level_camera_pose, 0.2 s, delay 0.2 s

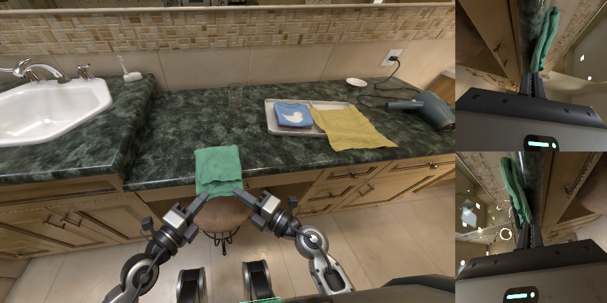R 30 427 221, -74 15 66, 11 99 -10, 3. L -68 426 206, 52 14 84, 8 -99 12, 3. Base. Head -6 48. Camera 432, 0 74 67, 100 0 0
R508607305426515566511599490003 L483606301552514584508401512003 B500500500 E500500

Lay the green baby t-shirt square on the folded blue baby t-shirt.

R508607305426515566511599491005 L483607302552514584508401512041
